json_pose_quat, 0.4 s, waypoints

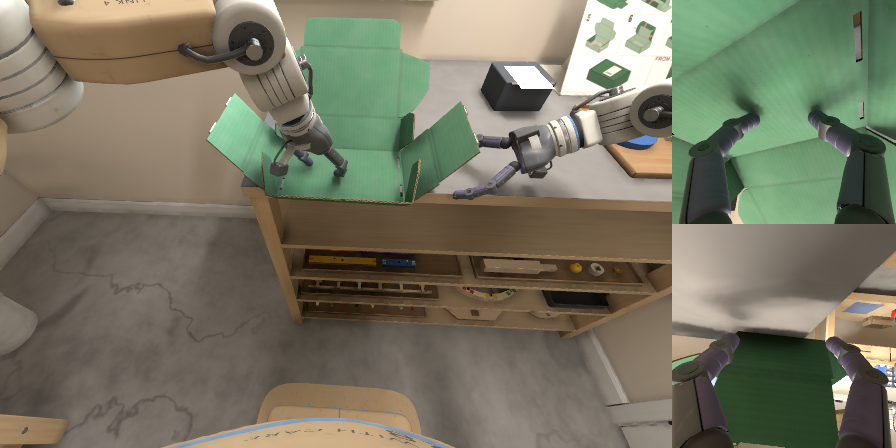R 531 -206 26, 7 82 -57, -100 3 -8, 92, tips 0 -56 147, 0 53 148. L 541 58 19, 37 -18 -91, 44 90 0, 50, tips 0 33 146, 0 -33 146. Base. Head 3 52. Camera 107 3 391, 61 4 -79, 6 -100 0
{"right": {"position": [0.531, -0.206, 0.026], "rotation": [0.357, -0.628, 0.624, 0.299], "gripper": 0.092, "thumb": [0.000, -0.056, 0.147], "index": [0.000, 0.053, 0.148]}, "left": {"position": [0.541, 0.058, 0.019], "rotation": [0.207, 0.219, 0.952, -0.048], "gripper": 0.050, "thumb": [0.000, 0.033, 0.146], "index": [0.000, -0.033, 0.146]}, "base": [0.000, 0.000, 0.000], "head": [0.061, 0.907]}

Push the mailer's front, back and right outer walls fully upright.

{"right": {"gripper": 0.126, "thumb": [0.000, -0.102, 0.127], "index": [0.000, 0.103, 0.129]}, "left": {"position": [0.540, 0.058, 0.009], "rotation": [0.202, 0.221, 0.953, -0.046], "gripper": 0.062, "thumb": [0.000, 0.036, 0.147], "index": [0.000, -0.042, 0.149]}}
